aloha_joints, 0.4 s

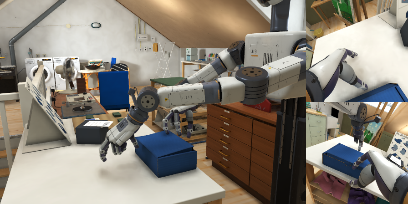R joints 51 27 -74 115 6 -70 86, 541 30 929, 29 35 -89, 95 4 32, 54, tips 11 2 124, 24 51 125, 2 92 123, -10 43 56, -21 42 51. L joints 76 6 -74 31 73 -51 33, 781 52 907, -12 -35 -93, -99 -4 14, 96, tips 15 14 122, 24 -104 125, 6 -106 125, -10 -40 66, -22 -39 59. Torso joints 709. Base. Camera 973 883 1264, -35 -91 -22, -93 36 -3
[1.323, 0.110, -1.296, 0.546, 1.279, -0.890, 0.576, 1.00, 0.015, 0.014, 0.122, 0.024, -0.104, 0.125, 0.006, -0.106, 0.125, -0.010, -0.040, 0.066, -0.022, -0.039, 0.059, 0.890, 0.476, -1.291, 2.007, 0.107, -1.225, 1.495, 0.56, 0.011, 0.002, 0.124, 0.024, 0.051, 0.125, 0.002, 0.092, 0.123, -0.010, 0.043, 0.056, -0.021, 0.042, 0.051, 0.709, 0.000, 0.000, 0.000]

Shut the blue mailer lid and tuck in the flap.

[1.321, 0.112, -1.299, 0.549, 1.273, -0.884, 0.585, 1.00, 0.015, 0.012, 0.123, 0.024, -0.106, 0.124, 0.006, -0.107, 0.126, -0.010, -0.040, 0.066, -0.022, -0.040, 0.060, 0.951, 0.452, -1.252, 1.926, 0.405, -1.258, 1.436, 0.59, 0.012, 0.002, 0.124, 0.024, 0.050, 0.125, 0.008, 0.096, 0.127, -0.010, 0.043, 0.056, -0.021, 0.041, 0.051, 0.709, 0.000, 0.000, 0.000]
